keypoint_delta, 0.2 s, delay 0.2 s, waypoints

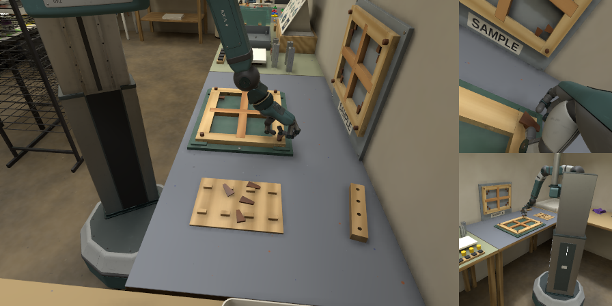R 173 521 753, 5 99 12, 93 0 -36, 18, tips 17 24 107, 17 70 108, 6 43 72. Base. Camera 1366, 1 62 79, 100 -1 0

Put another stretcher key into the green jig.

R498479501496500501504500498t500500500i500500500m500501502 B500500500
